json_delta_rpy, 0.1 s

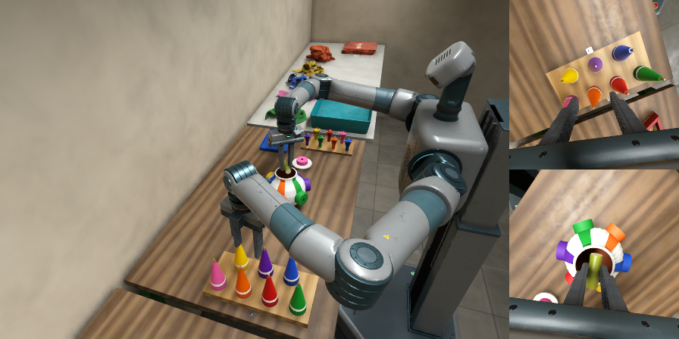R 556 11 185, 0 0 -100, 84 54 0, 23. L 546 462 206, 0 0 -100, -96 26 0, 62. Base. Camera 285 1012 930, 31 -75 -59, -94 -34 -5

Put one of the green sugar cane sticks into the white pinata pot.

{"right": {"position": {"x": 0.0, "y": -0.5, "z": -5.0}, "grip": 0.16}}
